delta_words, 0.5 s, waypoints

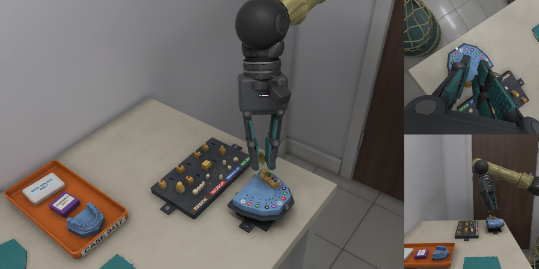R 78 506 551, -1 93 -37, -100 -1 0, 15. Base. Camera 635, -4 63 77, 100 6 0

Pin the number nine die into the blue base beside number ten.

R right 34 down 27 near 34 ccw 12 tipright 1 close 6 B500500500
